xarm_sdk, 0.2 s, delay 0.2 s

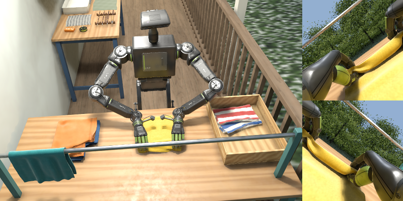R 581 -92 829, 71 11 -69, 68 13 72, 6, tips 16 36 123, 21 57 126, 4 55 127, -13 49 122, -28 51 109. L 582 79 830, 71 -12 -70, -69 13 -72, 7, tips 16 -36 123, 21 -58 125, 3 -59 126, -13 -53 122, -28 -54 109. Base. Camera 1617 -79 2119, -75 2 -66, 6 100 -3
right.set_servo_cartesian([581.5, -91.5, 829.3, 133.9, 0.8, 99.8])
right.set_gripper_position(50)
right.move_thumb(16.1, 35.8, 123.2)
right.move_index(21.3, 57.4, 126.1)
right.move_middle(4.5, 55.5, 126.5)
right.move_ring(-12.7, 49.4, 122.2)
right.move_little(-27.7, 50.5, 109.4)
left.set_servo_cartesian([582.0, 79.2, 830.1, -134.2, 0.3, -100.0])
left.set_gripper_position(62)
left.move_thumb(16.3, -36.3, 123.4)
left.move_index(20.5, -58.0, 125.3)
left.move_middle(3.4, -58.6, 125.5)
left.move_ring(-13.2, -53.3, 121.7)
left.move_little(-27.7, -54.3, 109.0)
base.move(0.0, 0.0, 0.0)

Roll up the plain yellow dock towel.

right.set_servo_cartesian([572.6, -91.5, 829.1, 133.9, 0.8, 99.8])
right.set_gripper_position(0)
right.move_thumb(16.5, 45.2, 120.4)
right.move_index(20.8, 48.6, 122.5)
right.move_middle(4.7, 49.8, 123.7)
right.move_ring(-12.6, 49.4, 122.0)
right.move_little(-27.6, 50.5, 109.4)
left.set_servo_cartesian([570.9, 79.4, 830.2, -134.4, 0.3, -100.1])
left.set_gripper_position(0)
left.move_thumb(15.7, -44.9, 120.2)
left.move_index(20.2, -51.6, 123.1)
left.move_middle(3.9, -54.6, 124.4)
left.move_ring(-13.0, -52.4, 121.3)
base.move(-0.2, -0.2, 0.0)
